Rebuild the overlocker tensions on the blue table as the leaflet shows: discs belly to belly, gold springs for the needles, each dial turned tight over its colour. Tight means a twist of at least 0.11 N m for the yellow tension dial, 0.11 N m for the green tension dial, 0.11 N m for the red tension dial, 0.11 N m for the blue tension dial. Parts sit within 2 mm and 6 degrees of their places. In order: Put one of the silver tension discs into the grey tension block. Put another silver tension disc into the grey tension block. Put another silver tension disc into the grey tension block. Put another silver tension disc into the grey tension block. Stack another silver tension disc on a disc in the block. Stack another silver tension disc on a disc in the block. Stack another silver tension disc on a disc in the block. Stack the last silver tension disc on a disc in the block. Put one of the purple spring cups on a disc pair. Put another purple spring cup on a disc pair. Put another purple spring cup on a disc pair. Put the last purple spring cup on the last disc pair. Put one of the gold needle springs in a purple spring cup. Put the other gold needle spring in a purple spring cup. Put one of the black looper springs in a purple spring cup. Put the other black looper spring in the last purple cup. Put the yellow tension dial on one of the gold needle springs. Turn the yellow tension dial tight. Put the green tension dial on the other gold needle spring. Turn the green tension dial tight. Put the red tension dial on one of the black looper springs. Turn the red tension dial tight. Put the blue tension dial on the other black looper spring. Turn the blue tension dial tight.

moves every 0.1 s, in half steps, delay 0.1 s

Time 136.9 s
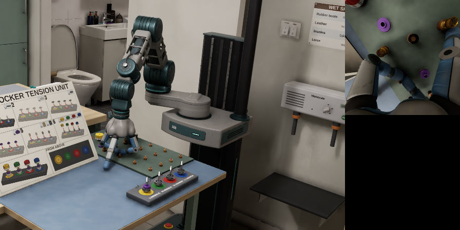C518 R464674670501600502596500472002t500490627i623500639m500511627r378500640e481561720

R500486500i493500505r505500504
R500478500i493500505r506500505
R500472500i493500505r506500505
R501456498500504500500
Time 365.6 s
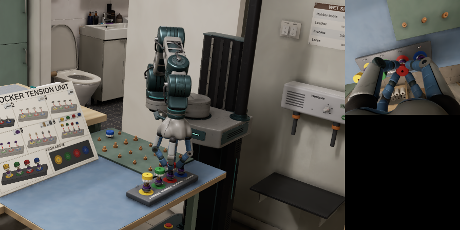C518 R511653620500600499595500470026t500477657i523500658m500522658r477500658e503564687

R499500502500612500500
R499500502500612500500e500500500
R499500502501612498500
R500500500501612498500
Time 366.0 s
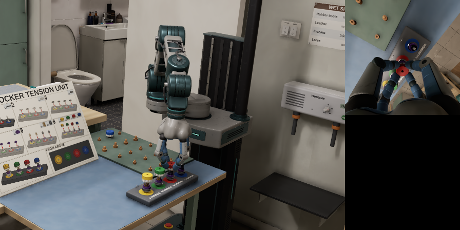C518 R511653620500600500544500410026t500477657i523500658m500523658r477500658e503563687

R500500500500614500500
R500498500500614500500
R500498500500612500500e499504502
R500500500500612500500
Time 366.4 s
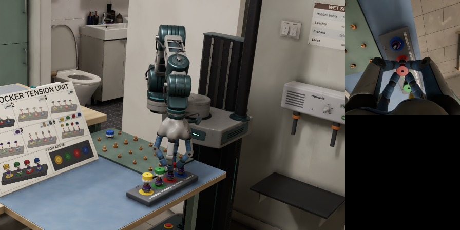C518 R511653620500600500464500407026t500477657i523500658m500523658r477500658e503563687

R499500502500612500500
R500500500500612500500
R500498500498612499500
R500498500498612499500
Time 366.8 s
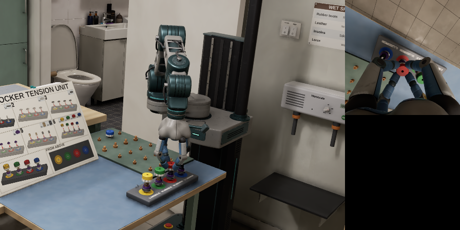C518 R511654620500600500408500461026t500477657i523500658m500523658r477500658e503562687

R500500500500612500500
R500500500500612500500
R500498500500614500500
R500498500500614500500e500500500
